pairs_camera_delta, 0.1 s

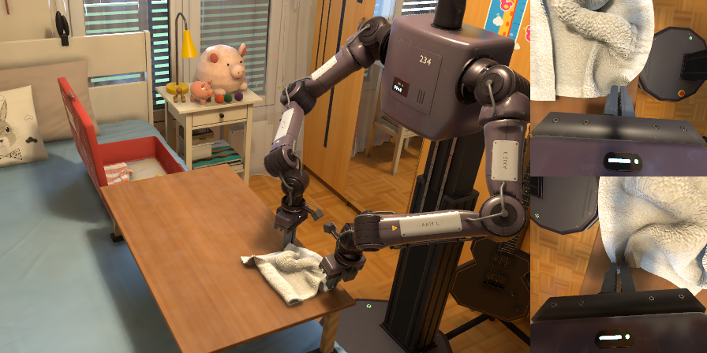R 70 200 1633, -7 87 49, -58 36 -73, 6. L 181 291 1485, -21 68 70, 88 -18 44, 3. Base. Camera 1751, 6 -87 -49

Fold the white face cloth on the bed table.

R: position x=+1 y=+2 z=+3 rotation rx=+0.3 ry=+0.2 rz=-0.1 grip=+1 | L: position x=+0 y=+3 z=+1 rotation rx=+0.0 ry=+0.1 rz=-0.2 grip=-3 | base forward=+0 left=+0 turn_left=+0.0
